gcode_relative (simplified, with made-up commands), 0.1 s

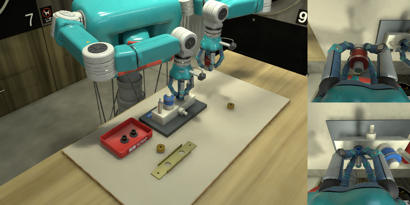R 393 15 872, 0 0 -100, -50 -87 0, 13, tips 0 -13 123, 14 0 123, 0 14 123, -13 0 123. L 358 177 927, 0 1 -100, 87 -49 0, 35, tips 0 24 123, 24 0 123, 0 -25 124, -25 0 123. Base. Camera 1110 -539 1477, -69 42 -58, 52 85 -1

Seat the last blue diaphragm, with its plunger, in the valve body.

T1 G91 G1 X0.0 Y0.0 Z0.0 A0.0 B0.0 C0.0 S0.1
T2 G91 G1 X0.0 Y0.0 Z0.0 A0.0 B0.0 C0.0 S20.4
